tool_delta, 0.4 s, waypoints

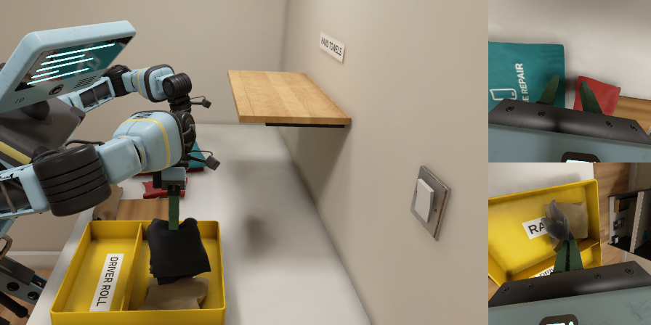R -124 510 820, 5 89 -46, 9 -46 -88, 3. L -158 550 1376, 17 99 3, 11 1 -99, 40. Base. Camera 661, 2 40 92, 100 -5 0

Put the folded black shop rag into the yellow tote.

R501509518496500498501 B500500500
